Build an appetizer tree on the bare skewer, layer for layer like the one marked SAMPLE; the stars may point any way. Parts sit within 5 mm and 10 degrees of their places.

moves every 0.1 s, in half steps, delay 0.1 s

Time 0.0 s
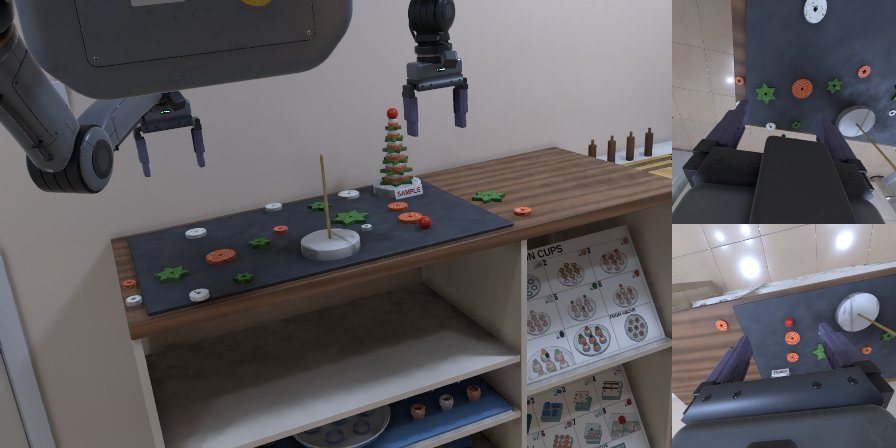C519 R546569565500600500407500464094e587468512 L417576561500600500593500536094e405546476

hold
B504503500
B514512500
B526521500
B533526500
B531525500
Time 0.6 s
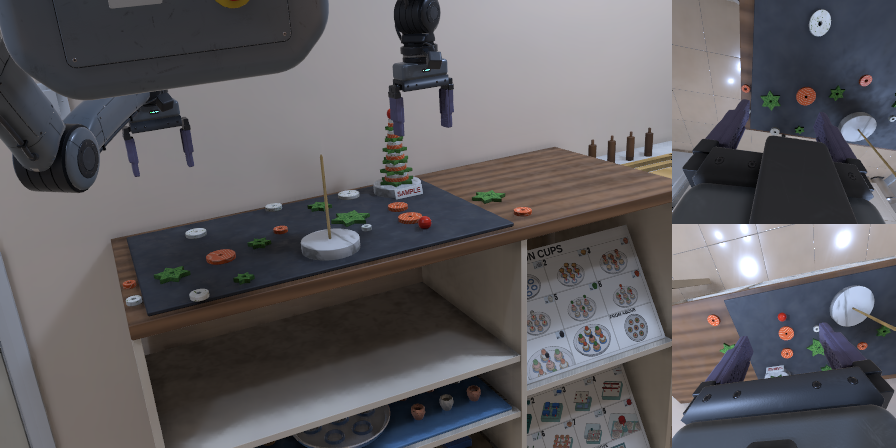C519 R538569570500600500407500464094e581469516 L409576566500600500593500536094e398546480

B522518500
B510508500
hold
hold
hold
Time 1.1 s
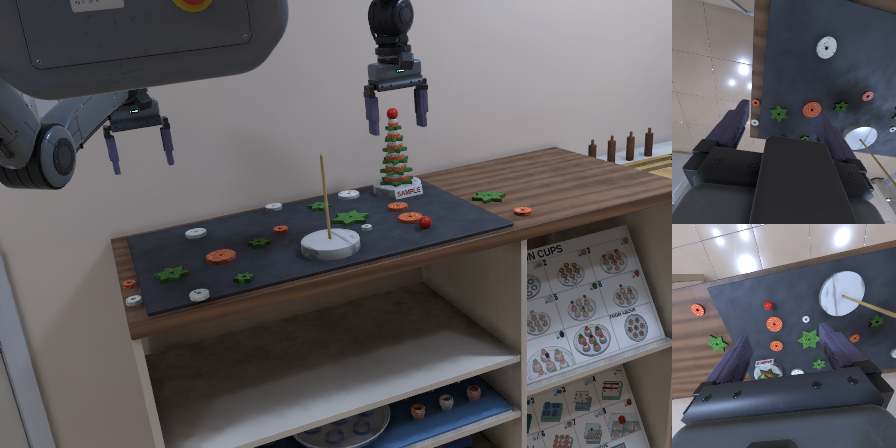C519 R529569575500600500407500464094e569468523 L400576572500600500593500536094e387546486

hold
hold
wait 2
R501500501500498500500
R503500503503492500500
R504500507506486500500
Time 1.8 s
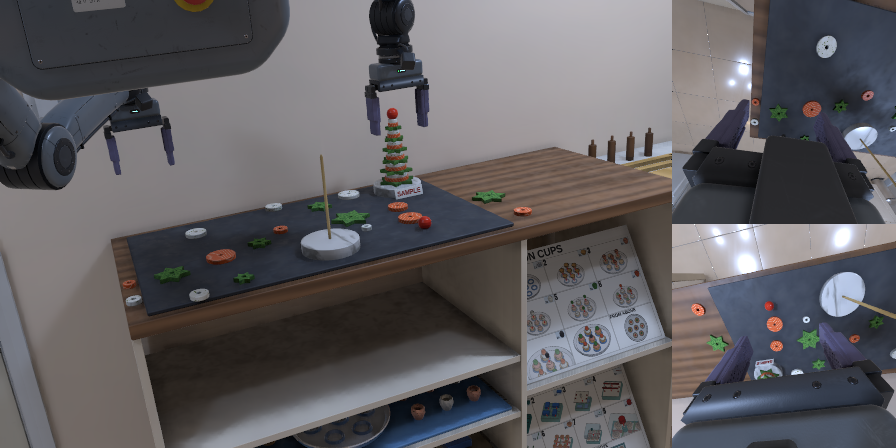C519 R529569575500600500407500463094e570468522 L400576571500600500593500536094e387546486

R506502508506482500500
R509502511507478498500e504500493
R509502514510472498500e508504488
R508502515511468497500e508512488
R506504517513464495500e508514488
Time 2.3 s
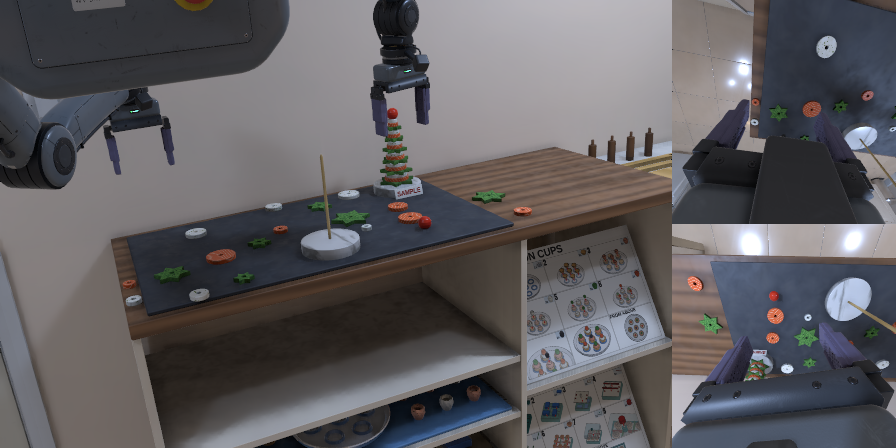C519 R531570578500600508418505444094e572470520 L400575572500600500593500536094e387546486

R505504518514458494500e511514483
R505504521514454494500e511518483
R501506523514452491500e508524488
R496506524517450488500e507524487
R494506524515446487500e507528490
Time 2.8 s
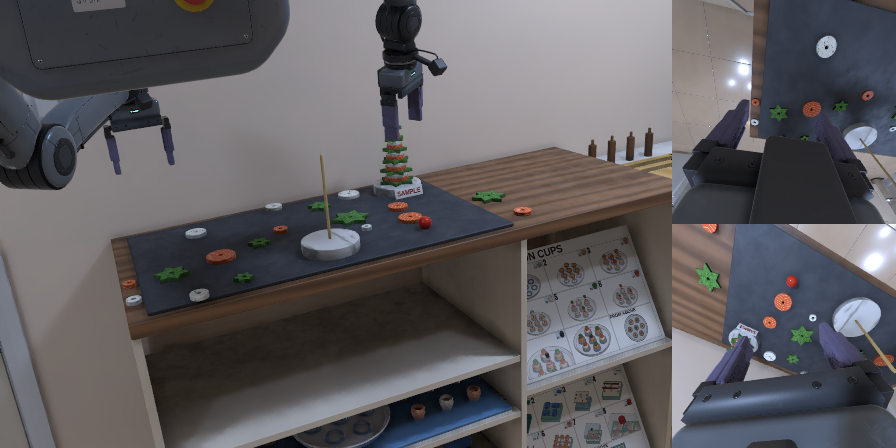C519 R532571584501598521449519416094e574475516 L400576572500600500593500536094e387546486

R487504526517444485500e504530493 Le499500501
R482504527516442483500
R475502532518440481500
R473504529516440477500
R465500531518440475500e493532507
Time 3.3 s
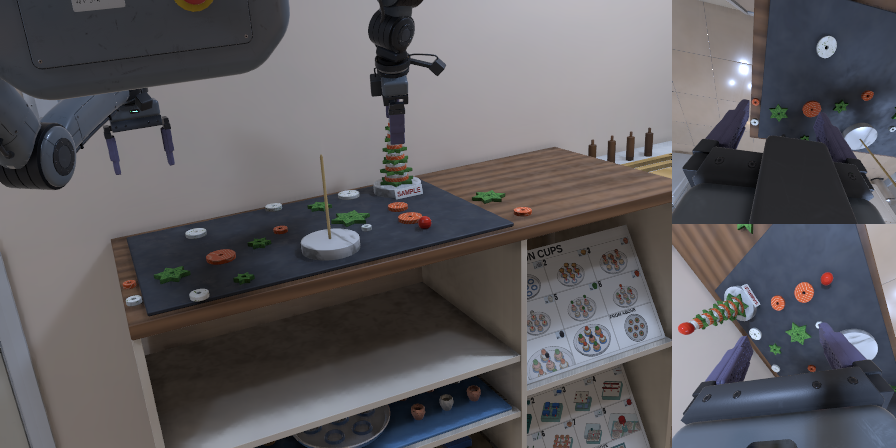C519 R527572591500593537505536407094e575483514 L400576572500600500593500536094e387546486

R461496532519440474500e495520509
R461490535519440471500e492522512
R458492529516442468500e488526516
R454486531518444470500e485524516
R454486528518448470500e485522516
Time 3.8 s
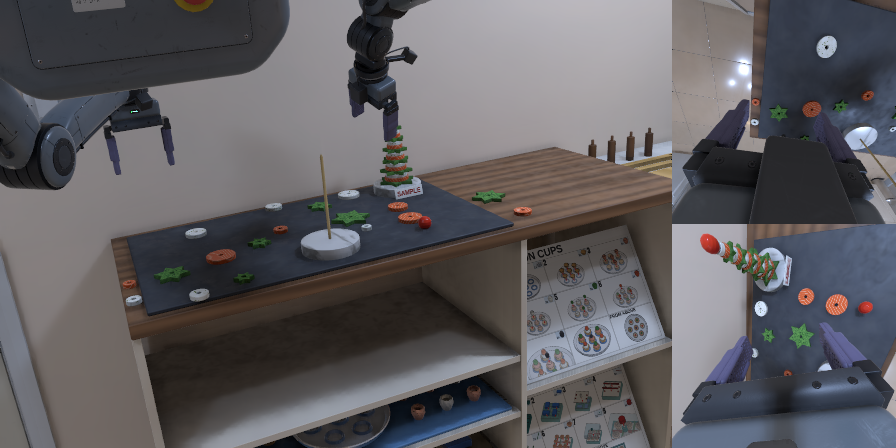C519 R516570600499586551563540434094e573491517 L400576572500600500593500536094e387546486

R455484527516452468500e485520519
R455480527516456468500e485514522
R458480524515458470500e486506520
R461480521513462471500e485508519
R467480518512468473500e486508517
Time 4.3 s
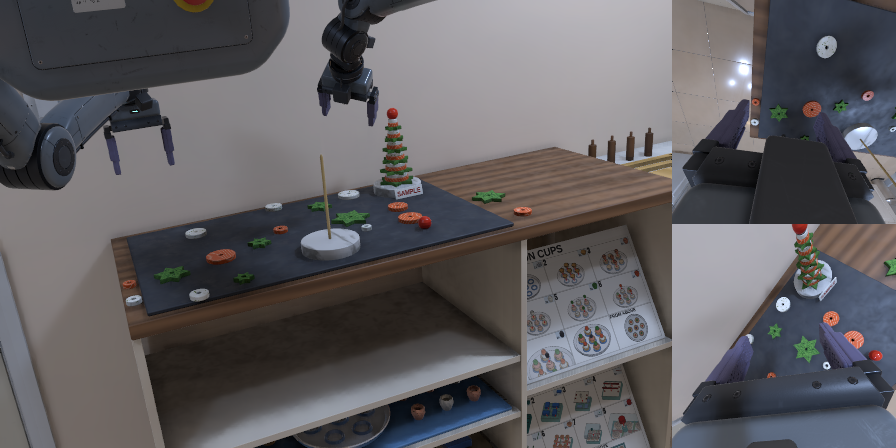C519 R504565607498578563594523474094e569496523 L400576571500600500593500536094e387546486

R469482515511472477500e486506515
R473484513509476479500e489504514
R478486512508480483500e492502512
R483488509507484487500e493498507
R489492506504490490500
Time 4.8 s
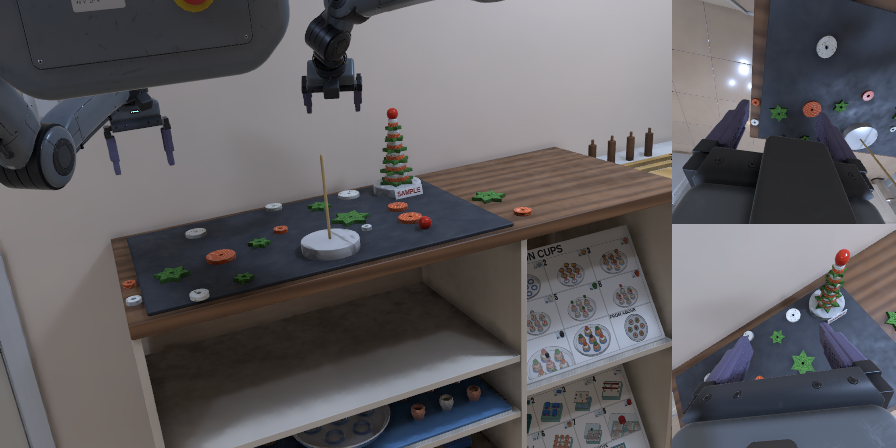C519 R496561611498572570600504499094e565497527 L400576571500600500593500536094e387546486

R493496504503494494500
hold
R501500499
hold
hold
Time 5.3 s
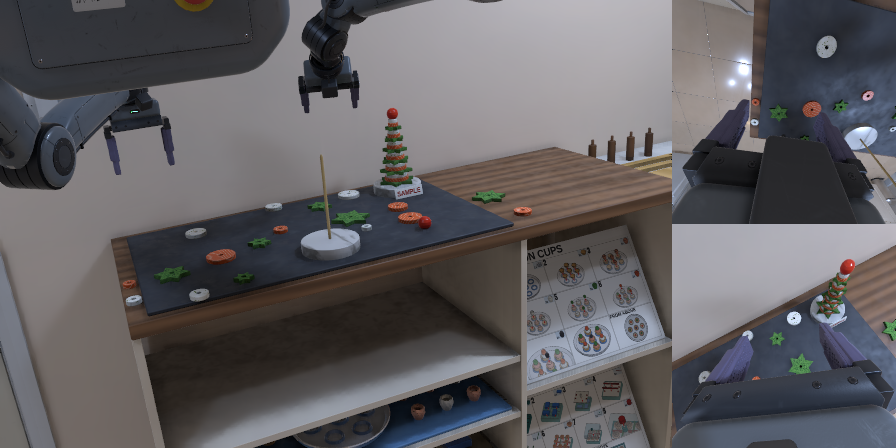C519 R495560612498571571600500503094e565498528 L400576571500600500593500536094e387546486

R505506491500498500469 L480500489504500501500
R511518483500496500500 L457500479506500503500
R519548471500492500500 L441504469507500504500e480530460
R526574467500488500500 L433502469510500504500e485532452
R526588467500486500500 L425502462510500504500e482532450
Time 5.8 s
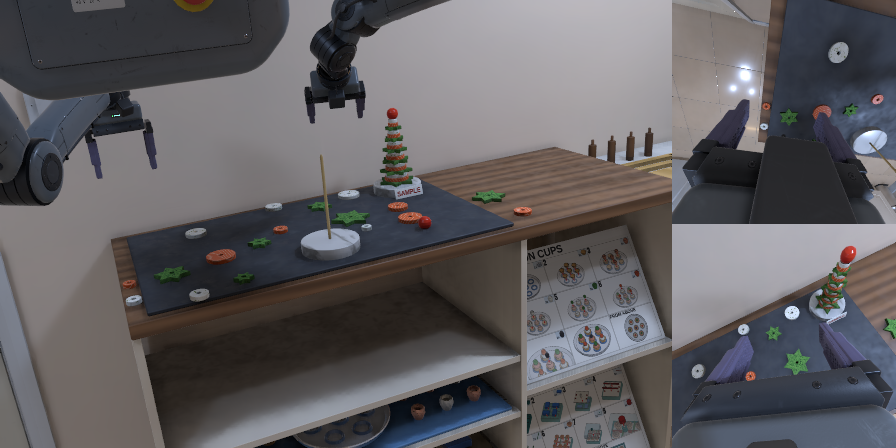C519 R498567608495571570600500507085e568496524 L390576567498600505593500536094e384551480

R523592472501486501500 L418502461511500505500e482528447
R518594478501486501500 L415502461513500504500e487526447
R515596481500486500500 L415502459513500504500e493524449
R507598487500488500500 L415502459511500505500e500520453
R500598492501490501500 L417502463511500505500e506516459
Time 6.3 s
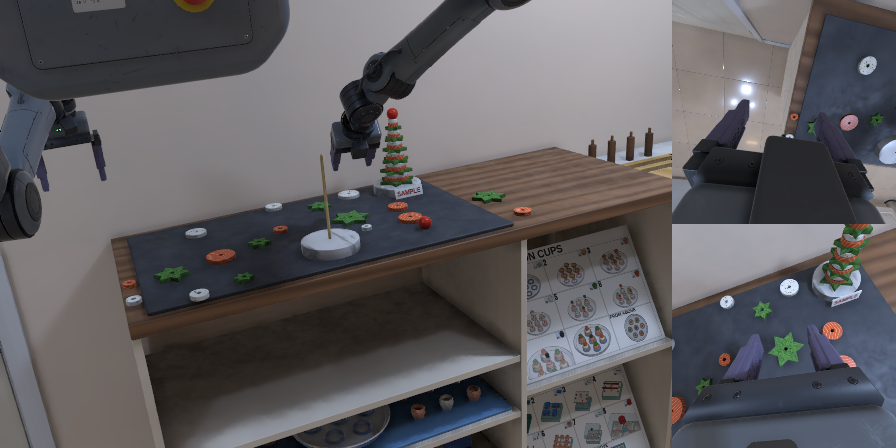C519 R504593601486571569598500520063e570499519 L367576556494598517593499535094e380559466

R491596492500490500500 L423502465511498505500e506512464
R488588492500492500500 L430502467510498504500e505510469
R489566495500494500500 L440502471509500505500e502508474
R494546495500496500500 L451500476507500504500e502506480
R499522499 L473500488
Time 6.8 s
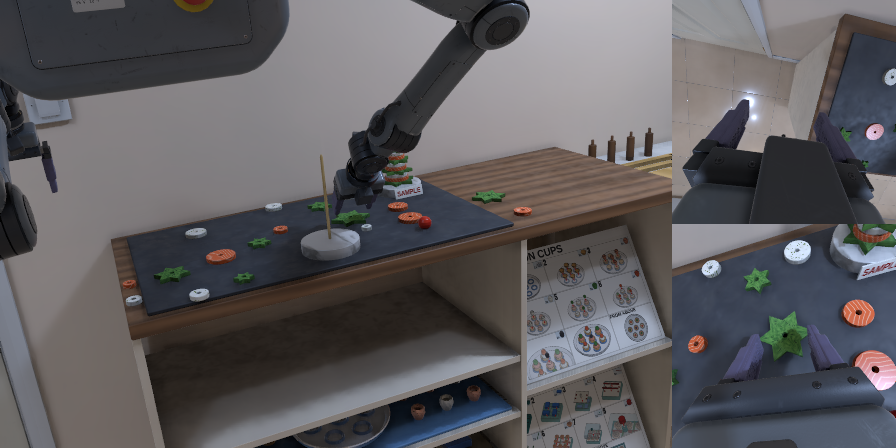C519 R501616599481571568596500528063e564514521 L348577546490596527593500536094e382562456

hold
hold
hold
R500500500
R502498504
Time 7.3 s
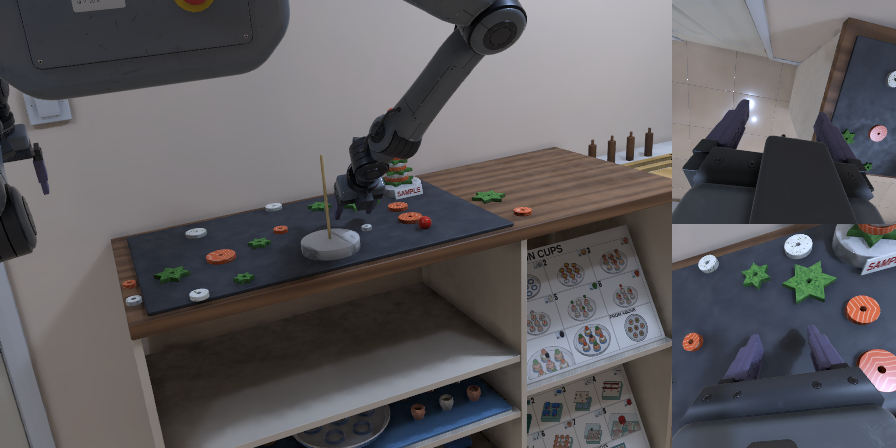C519 R501618599480571568596500528063e562515521 L346577545490596527593500536094e382562455

R505486518500502500500
R510476537500506500500
R516476565500510500500
R522484584500512500500
R521500577500510500500
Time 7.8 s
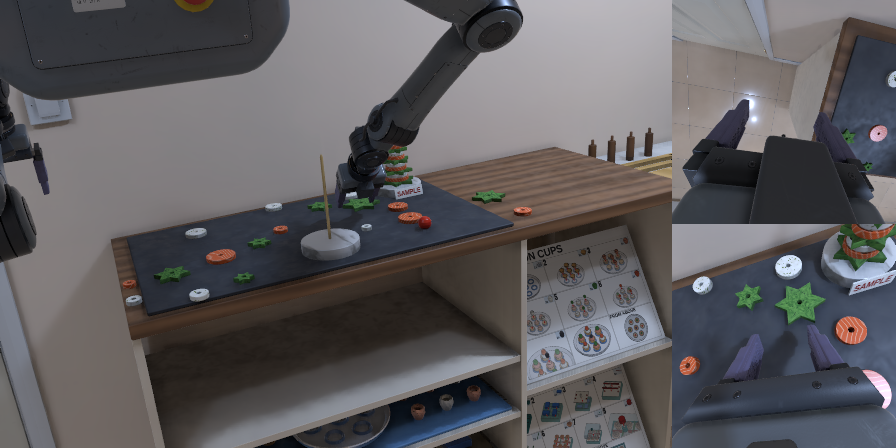C519 R504613610484571569597500523063e562515523 L346577545489596527593500536094e382562455

R519516556500508500500
R511524529
R505520513500502500500
R503512503
hold
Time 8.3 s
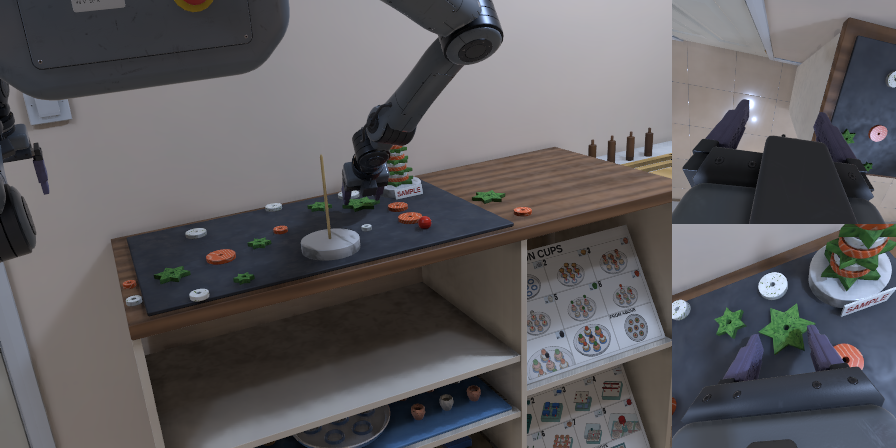C519 R508617621487571569598500518063e555520527 L346577545489596527593500536094e382562455

hold
hold
R502504507500502500500
R503508514500504500500
R502512513
R502516504
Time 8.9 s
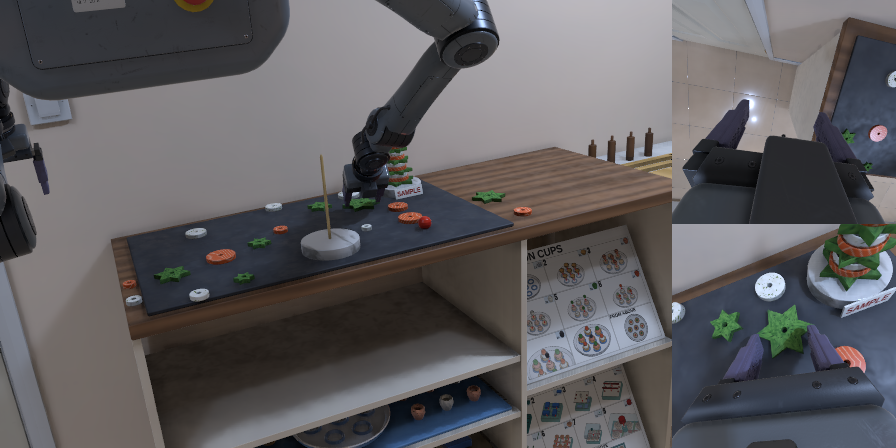C519 R508619623489571570599500516063e554521527 L346577545490596527593500536094e382562455

R499514499
R500510500
hold
hold
R500502500500500500478
hold
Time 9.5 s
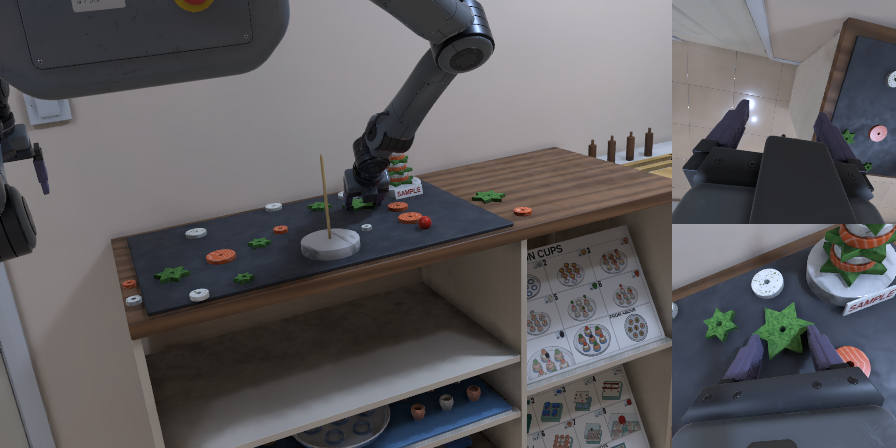C519 R508622623489571570599500516063e552523528 L346577545490596527593500536094e382562455

hold
hold
R499500499500500500500
hold
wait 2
R499478499500498500500
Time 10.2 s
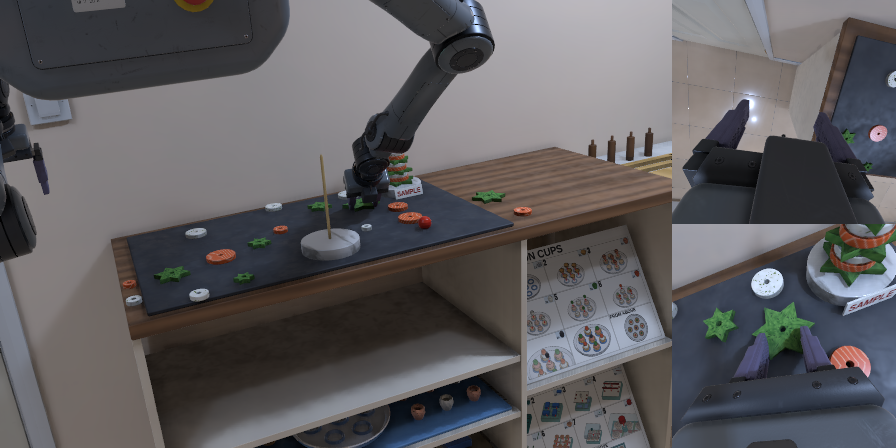C519 R508622623489571570599500515045e552523528 L346577545490596527593500536094e382562455

R497452494500496500500
R497428483500488500500
R493414466500482500500
R489414451500478500500
R483420440499474501500
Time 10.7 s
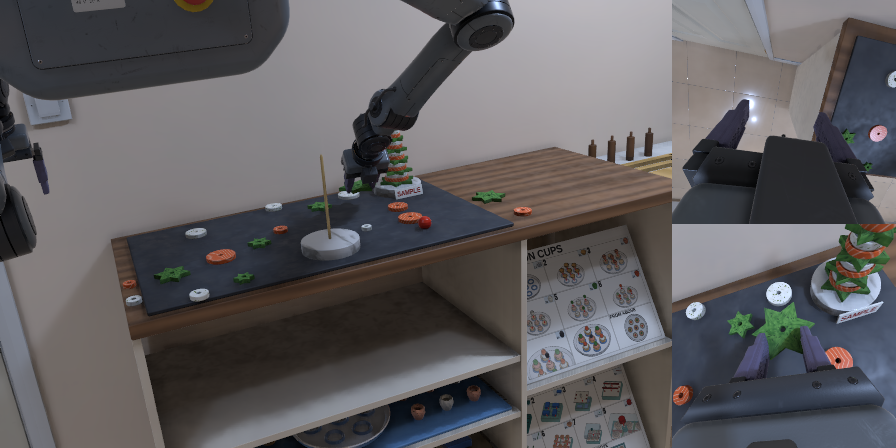C519 R507607618484571569597500523045e561512525 L346577545490596527593500536094e382562455

R480426431499472501500
R481430427500470500500
R481434421500470500500
R478436419499468501500
R478440416499468501500
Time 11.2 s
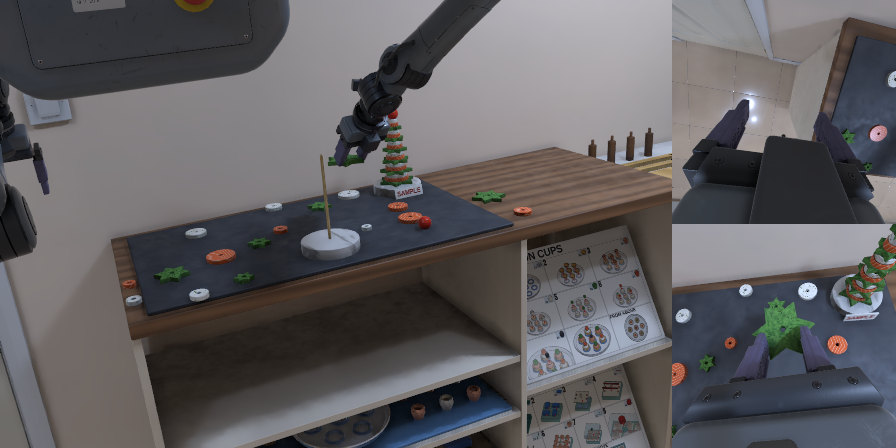C519 R502586599467571562588499548045e573492516 L346577545490596527593500536094e382562455

R478446413500470500500
R475450410501472501500
R475456407499472501500
R475468407499474501500
R478480413500478500500e505466472
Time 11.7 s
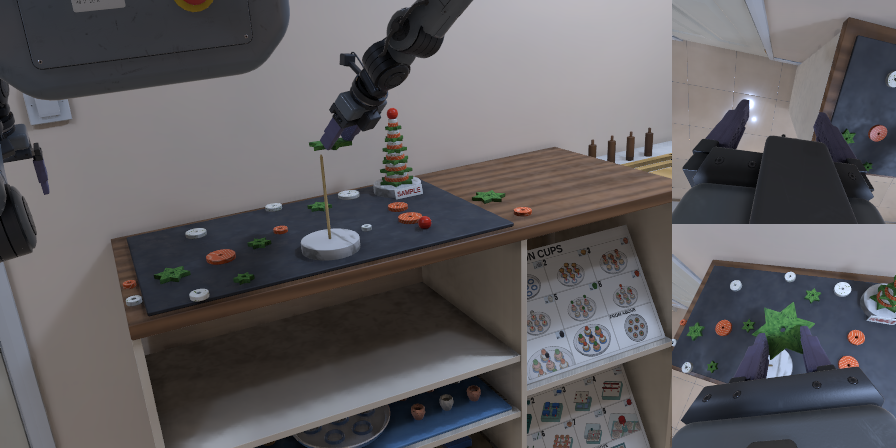C519 R496571575451571550571500570045e578473507 L346577545490596527593500536094e382562455

R484494435500486500500e504482482
R490504461500492500500
R497504483
hold
R500500500
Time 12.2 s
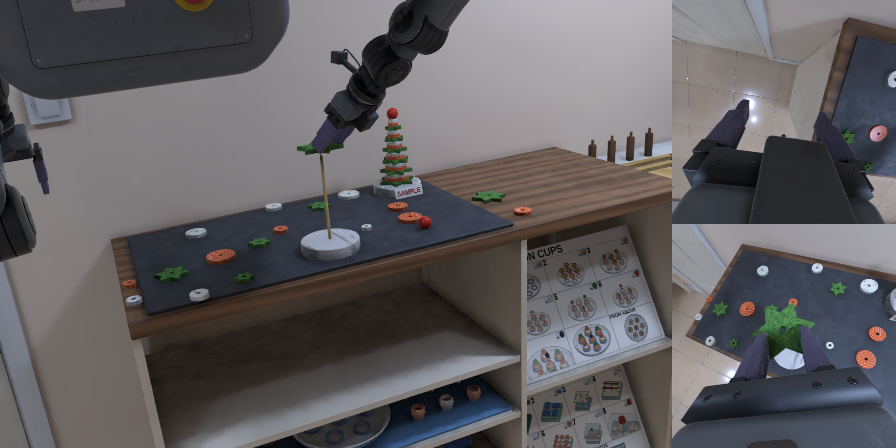C519 R492569559445571544562499578045e579468503 L346577545490596527593500536094e382562455

hold
R500502500
R500506500
R499510501
R499518501
R501526501
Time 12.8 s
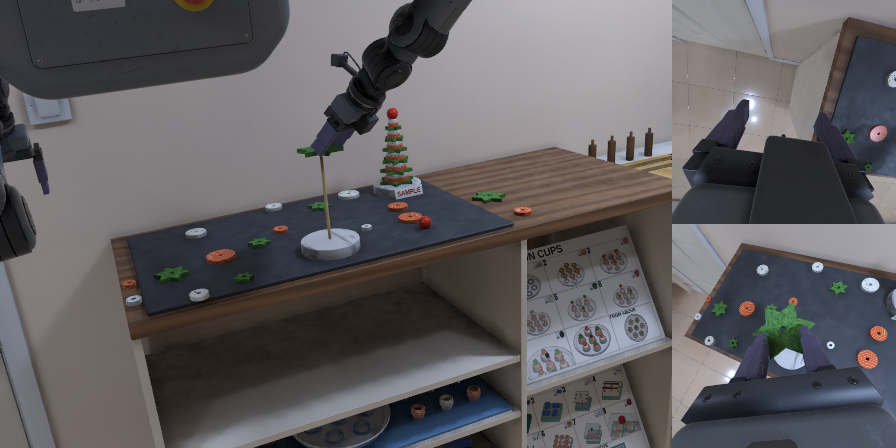C519 R492571560445571544562500578045e579469503 L346577545490596527593500536094e382562455

R500540500
R500556500
R500578500
R500596500
R500606500
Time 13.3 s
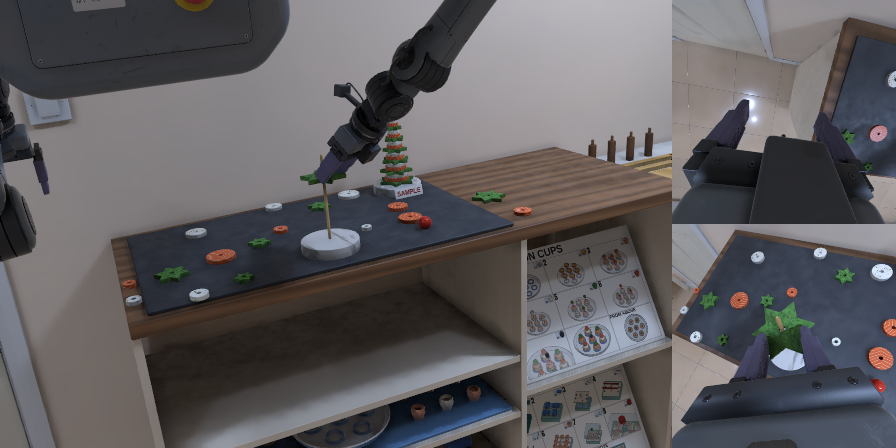C519 R492587560445571544562500578045e578479508 L346577545489596527593500536094e382562455

R500606500
R501592499
R500576500
R501556499
R501536499500500500514
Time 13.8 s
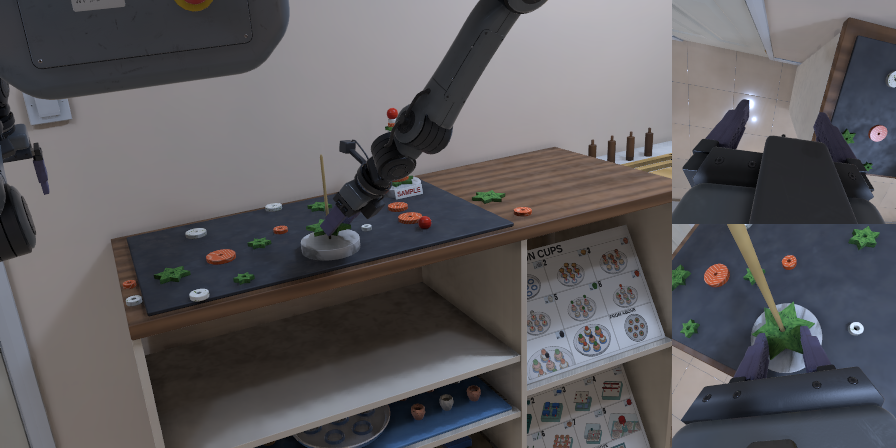C519 R492613560445571544562500578045e573501514 L346577545489596527593500536094e382562455

R500516500
R500504500
hold
hold
hold
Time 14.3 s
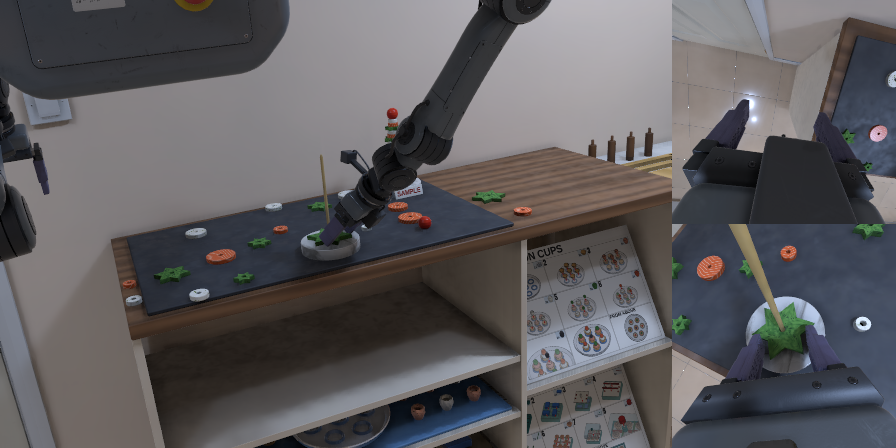C519 R492616560445571544562500578059e571505514 L346577545490596527593500536094e382562455

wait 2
R512484490
R525466479
R525462468
R509466462500500500518
R477474451
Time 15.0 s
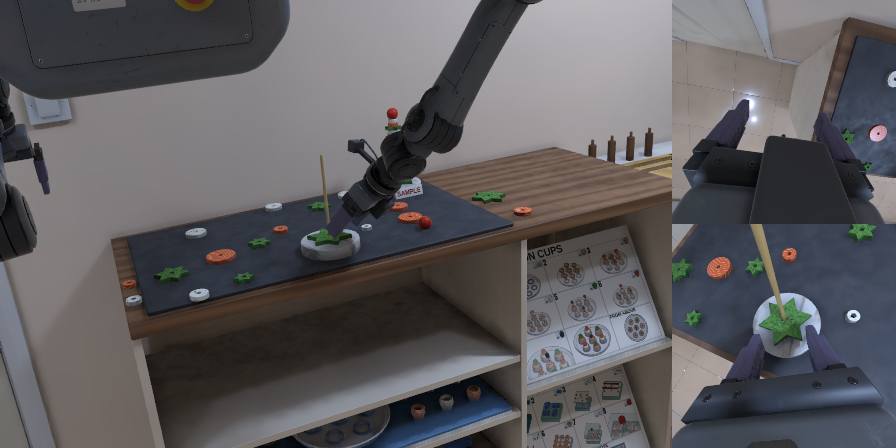C519 R496609554445571544562500578059e574498512 L346577546490596527593500536094e382562455

R448482448
R421490458500502503500
R407496476
R401498497500502500500
R401500514e463564528
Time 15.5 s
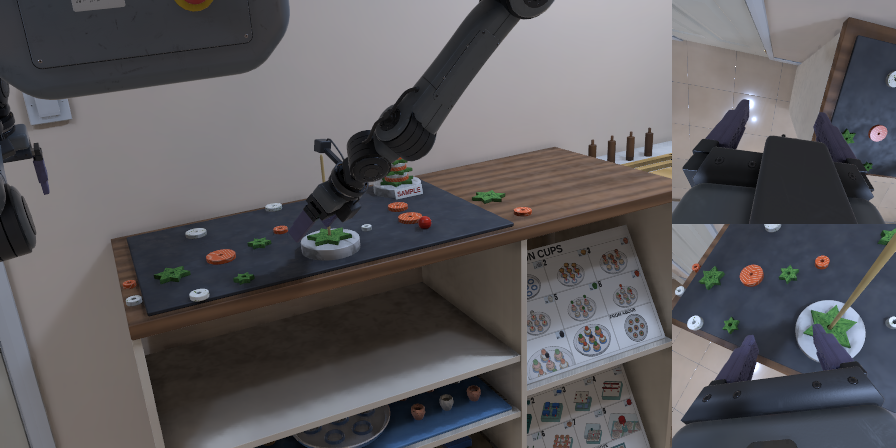C519 R478606544445571545563500577077e573503512 L346577545489596527593500536094e382562455

R403502527
R405504537
R409508541
R411512545
R414516548500502500500
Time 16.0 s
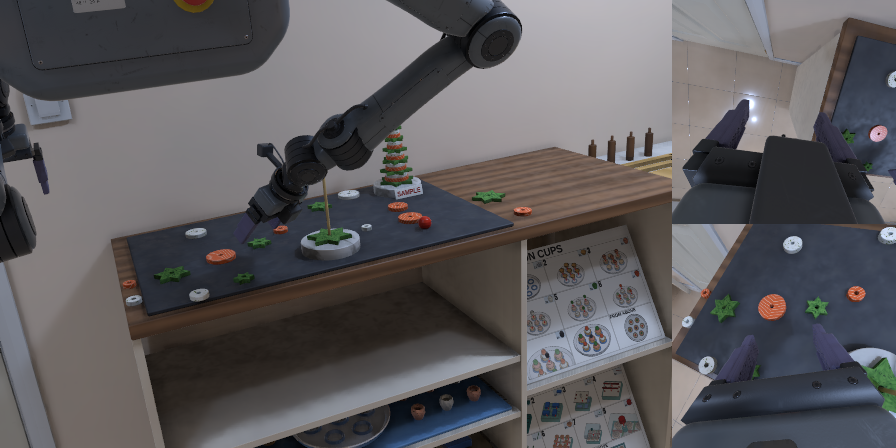C519 R451607553445571545564500577077e560520520 L346577545489596527593500536094e382562455

R416522548
R429532537
R444538527
R466534515
R486524503
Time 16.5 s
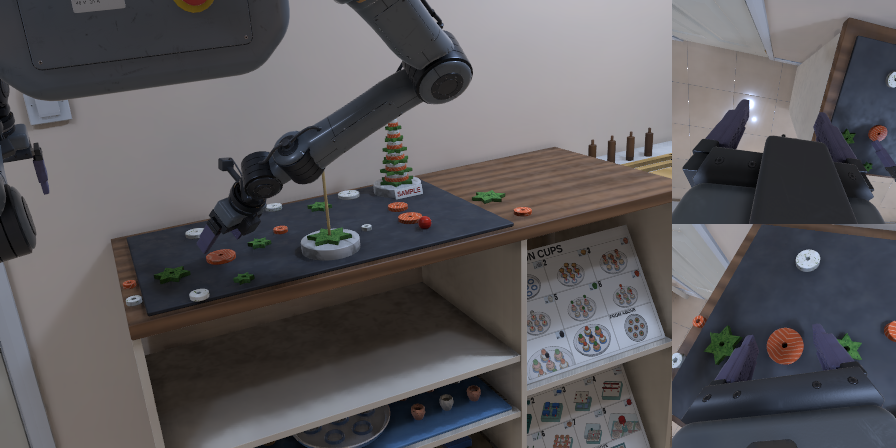C519 R431616563446571546564500577077e542534527 L346577545489596527593500536094e382562455

R499512499
hold
hold
R501510501
R501520499
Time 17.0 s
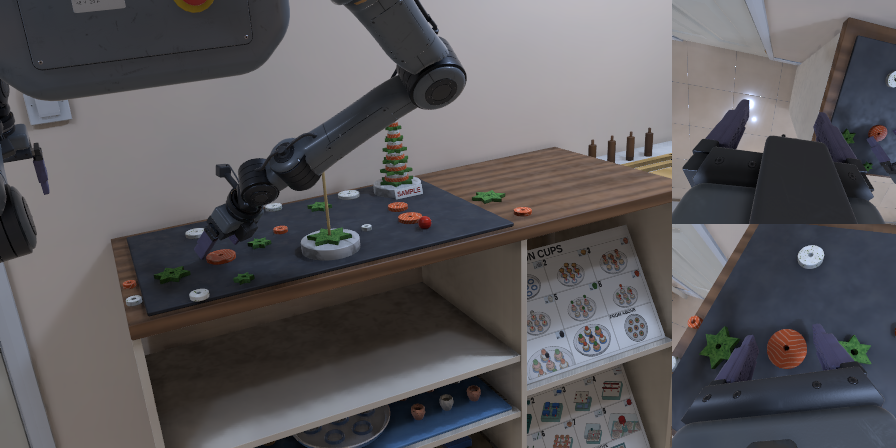C519 R431618564446571546564500577077e539536527 L346577545490596527593500536094e382562455

R500518497
R500512500
hold
R500502500
R500500500500500500478
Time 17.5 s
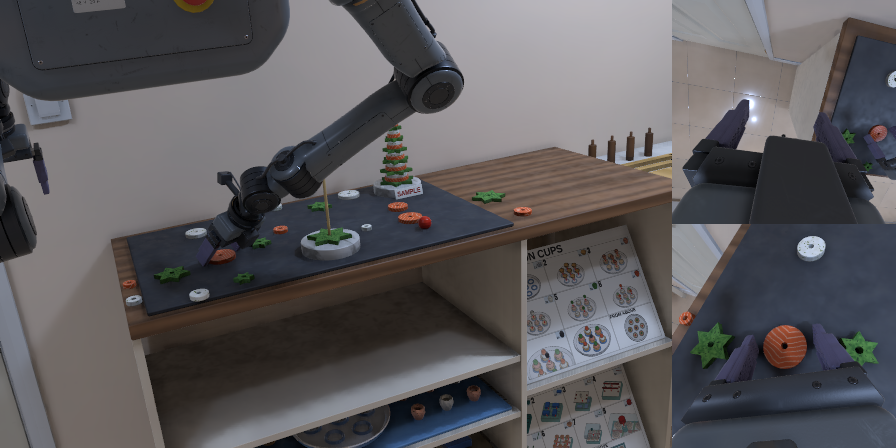C519 R431622564446571546564500577077e538538526 L346577545490596527593500536094e382562455

hold
hold
hold
R500500500
hold
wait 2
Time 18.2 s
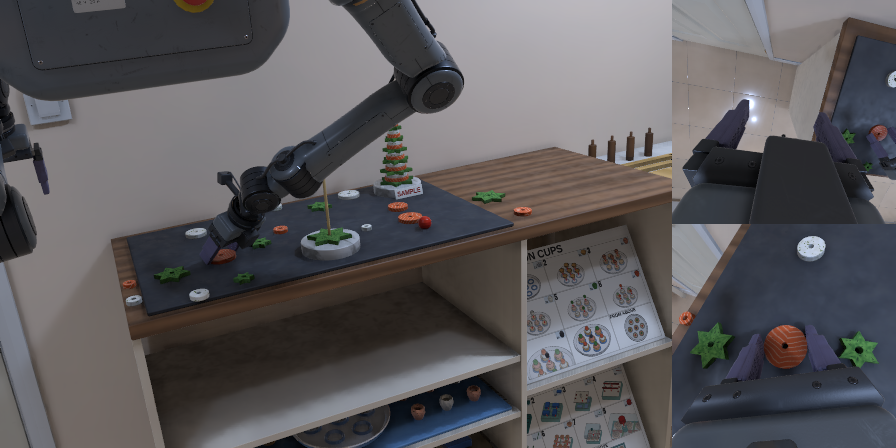C519 R431622564446571546564500577058e538538526 L346577545490596527593500536094e382562455

R503476500
R507450501
R526428508
R544416511
R561414511
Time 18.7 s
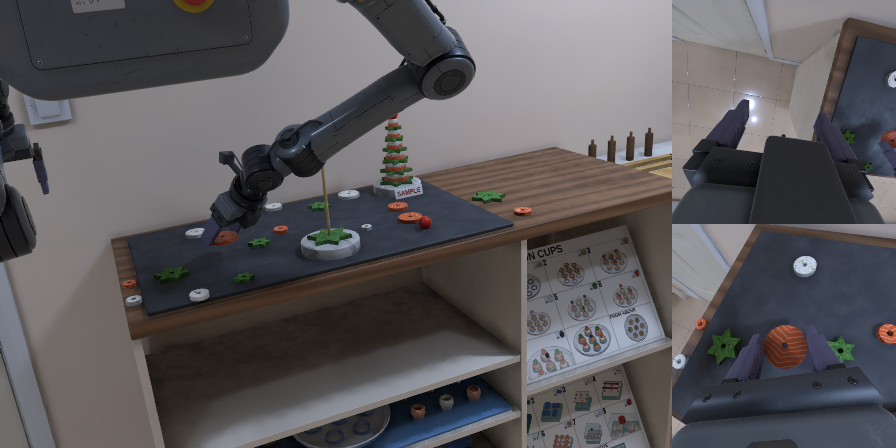C519 R435609564446571546564500577058e543533527 L346577545490596527593500536094e382562455

R568418512
R572424511500498500500
R577426509
R578428508
R579430503499498501500
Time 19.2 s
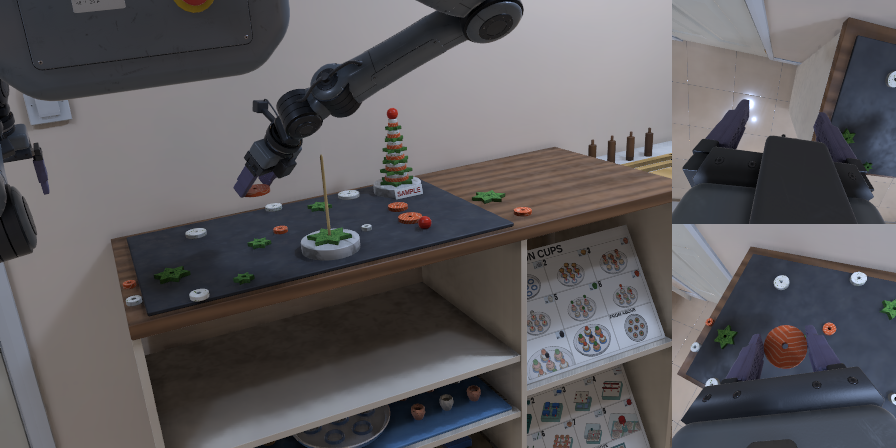C519 R455587567446571545564500577058e562511524 L346577545490596527593500536094e382562455

R581432499
R585438495500498500500
R586450488
R586464482
R570482484
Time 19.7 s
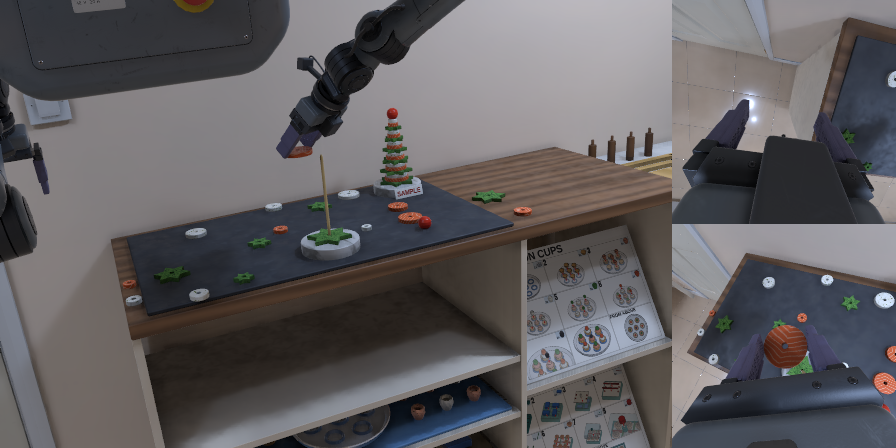C519 R478570565445571544563500578058e576484512 L346577545490596527593500536094e382562455

R549498492
R524504495
R507502498
hold
hold
R500504503
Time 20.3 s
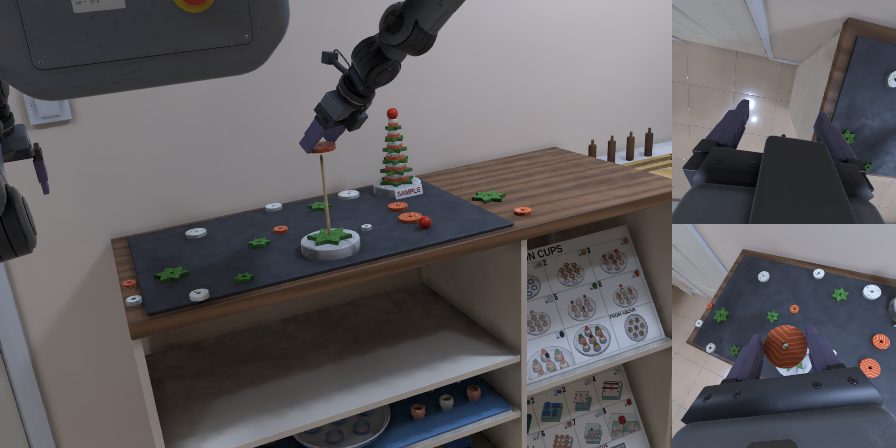C519 R487570563445570544563500578058e579472505 L346577545490596527593500536094e382562455

R500510503
R499518501
R500528500
R500540500
R501554499
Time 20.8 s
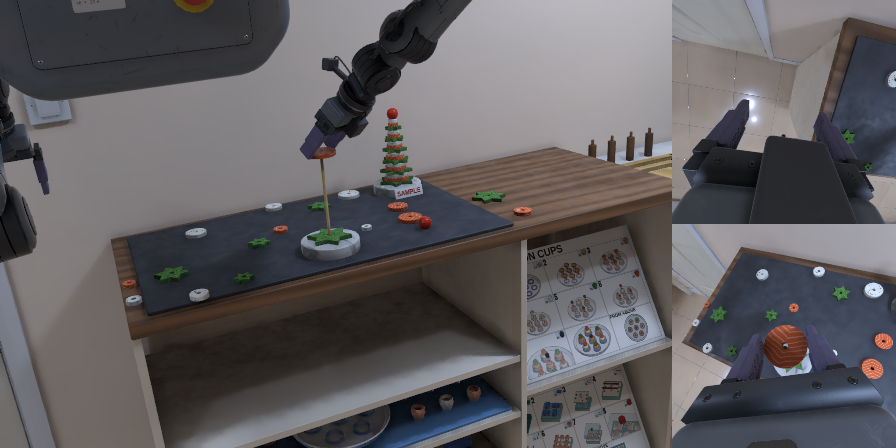C519 R487574564445570544563500578058e578475507 L346577545490596527593500536094e382562455

R500574500
R500592500
R499600499
R501600499
R500588500
